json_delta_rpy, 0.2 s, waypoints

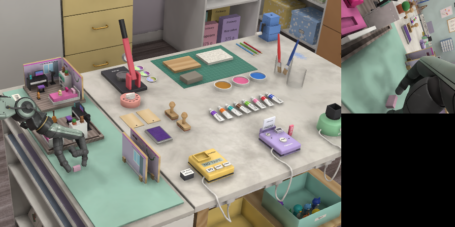R 491 -10 794, 16 -48 -86, 97 24 4, 21, tips 19 28 149, 20 84 150, 8 52 89, -13 49 79. Camera 251 -1519 1951, 30 79 -53, 95 -32 5

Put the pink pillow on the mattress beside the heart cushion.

{"arm": {"position": {"x": 0.1, "y": 0.3, "z": -2.6}, "rotation": {"roll": 0.1, "pitch": 0.0, "yaw": 0.0}, "thumb": {"thumb_x": 0.1, "thumb_y": -0.1, "thumb_z": 0.0}, "index": {"index_x": -0.1, "index_y": 0.0, "index_z": 0.0}, "middle": {"middle_x": -0.1, "middle_y": -0.1, "middle_z": 0.0}, "ring": {"ring_x": 0.2, "ring_y": 0.0, "ring_z": -0.7}}}
